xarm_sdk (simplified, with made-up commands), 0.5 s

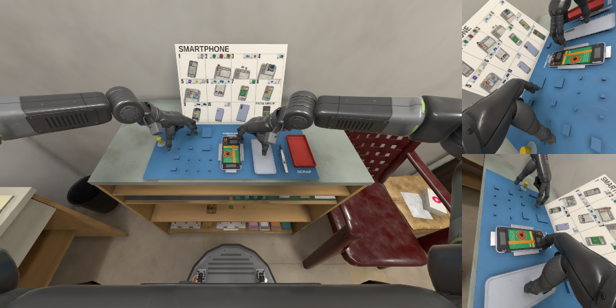R 466 -76 52, 1 0 -100, 61 79 1, 86, tips 15 -4 124, 24 97 125, 6 97 125, -10 41 66, -21 39 59. L 495 179 53, 0 0 -100, -71 71 -1, 96, tips 16 12 123, 24 -105 125, 6 -106 125, -10 -40 66, -22 -39 60. Base. Head 0 50. Camera 90 0 494, 61 0 -79, 0 -100 0
right.set_servo_cartesian([465.9, -75.7, 51.6, 179.5, 0.3, 142.1])
right.set_gripper_position(763)
right.move_thumb(15.0, -4.0, 124.3)
right.move_index(23.7, 97.0, 125.1)
right.move_middle(6.2, 97.2, 125.0)
right.move_ring(-9.7, 40.6, 65.9)
right.move_little(-21.1, 39.3, 59.3)
left.set_servo_cartesian([494.9, 178.6, 53.2, -179.7, 0.1, -135.1])
left.set_gripper_position(850)
left.move_thumb(15.5, 12.4, 123.0)
left.move_index(23.6, -104.8, 124.6)
left.move_middle(6.4, -106.3, 125.3)
left.move_ring(-10.2, -40.2, 65.7)
left.move_little(-21.7, -38.8, 59.6)
base.move(0.0, 0.0, 0.0)
head.move(-0.1, 50.1)

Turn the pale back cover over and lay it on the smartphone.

right.set_servo_cartesian([436.1, -112.4, 51.6, 179.8, -0.1, 174.5])
right.set_gripper_position(759)
right.move_thumb(14.9, -3.2, 124.8)
right.move_index(23.8, 97.4, 125.2)
right.move_middle(6.2, 97.0, 125.0)
right.move_ring(-9.7, 40.7, 65.9)
right.move_little(-21.3, 39.7, 58.9)
left.set_servo_cartesian([494.8, 178.3, 52.7, -179.7, 0.1, -135.1])
left.move_thumb(15.5, 12.0, 123.5)
left.move_index(23.8, -105.7, 124.3)
left.move_middle(6.5, -105.5, 125.3)
left.move_ring(-10.3, -40.4, 65.3)
left.move_little(-21.4, -38.8, 59.6)
base.move(0.0, -0.1, 0.0)
head.move(-0.2, 50.0)
